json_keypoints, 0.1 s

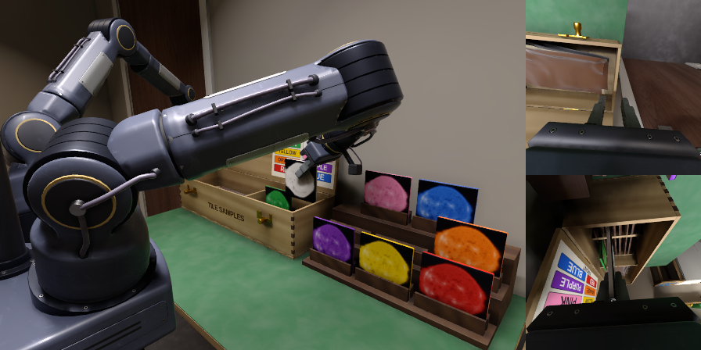R 599 -75 197, 0 73 -68, -100 0 0, 7. L 585 413 188, 21 0 -98, 0 100 0, 28. Base. Camera -38 -610 412, 66 71 -25, 73 -68 -3
{"right": {"points": [598.6, -162.4, 279.1, 612.5, -74.6, 197.4, 585.7, -74.5, 197.3]}, "left": {"points": [560.1, 412.5, 305.0, 584.9, 437.0, 187.7, 585.1, 389.1, 187.5]}, "base": [0.0, 0.0, 0.000]}

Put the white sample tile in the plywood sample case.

{"right": {"points": [599.0, -162.4, 273.2, 611.9, -74.6, 191.5, 587.1, -74.5, 191.4]}, "left": {"points": [560.3, 412.5, 305.0, 585.0, 436.9, 187.7, 585.2, 388.9, 187.5]}, "base": [0.0, -0.1, 0.000]}
